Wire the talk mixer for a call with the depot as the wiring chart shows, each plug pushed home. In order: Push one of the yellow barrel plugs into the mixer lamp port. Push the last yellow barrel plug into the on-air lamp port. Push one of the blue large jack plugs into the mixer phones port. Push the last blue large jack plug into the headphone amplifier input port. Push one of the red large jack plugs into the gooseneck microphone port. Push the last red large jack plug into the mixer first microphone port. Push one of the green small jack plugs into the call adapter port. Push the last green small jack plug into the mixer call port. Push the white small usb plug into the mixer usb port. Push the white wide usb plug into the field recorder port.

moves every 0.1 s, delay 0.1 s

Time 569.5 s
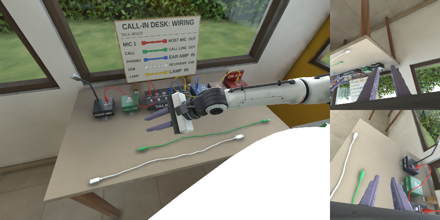C546 R486606335422561513481457588032e610547318 L381585260512557581401500515033e407559141 E467546

R505512480476499503500
R501515481477498502500
R496522484479498500500
R493524488483499499500
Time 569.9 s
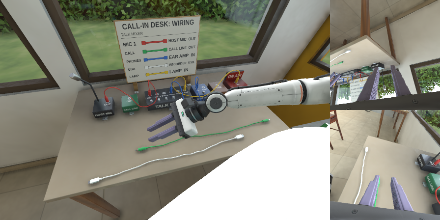C546 R487612327419558490481489597032e611546317 L381585260512557581401500515033e407559141 E467546

R492521492
R494514497498500500500
R498507499
hold
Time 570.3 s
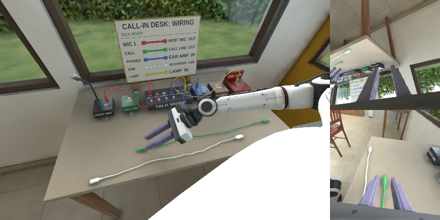C546 R484620325420557483480501598032e606553320 L381585260512557581401500515033e407559141 E467546

hold
R496506500500498500488
R491513499500497500500
R489516498500497500500
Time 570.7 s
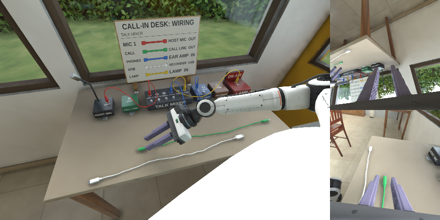C546 R483622325420557482478500598032e605554320 L381585260512557581401500515033e407559141 E467546

R490516498501497499500
R493513499
R495510499
R497507499500500500500
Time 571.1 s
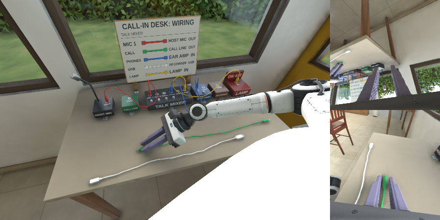C546 R479628324421558480475500597020e600559322 L381585260512557581401500515033e407559140 E467546

R498503499
R498502500
hold
hold
R499502500500500500480
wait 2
